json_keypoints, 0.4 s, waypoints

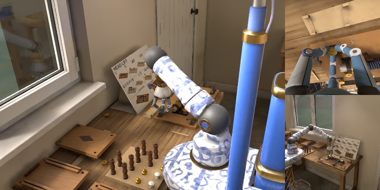R 434 -380 39, 0 1 -100, -69 -72 -1, 18, tips 0 -16 146, 15 6 146, -15 10 147. Base. Camera -152 901 893, 43 -77 -47, -89 -46 -5
{"arm": {"points": [433.8, -381.4, 159.4, 447.3, -366.9, 39.5, 421.2, -394.0, 39.2], "thumb": [0.0, -16.0, 146.0], "index": [15.3, 6.3, 145.8], "middle": [-14.8, 10.1, 146.5]}, "base": [0.0, 0.0, 0.000]}

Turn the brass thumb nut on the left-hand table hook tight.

{"arm": {"points": [431.7, -380.7, 160.1, 442.5, -374.8, 40.2, 422.1, -385.3, 40.0], "thumb": [0.0, 3.7, 135.0], "index": [-13.7, 0.3, 127.8], "middle": [9.7, -10.0, 128.6]}, "base": [-0.1, -0.1, 0.000]}
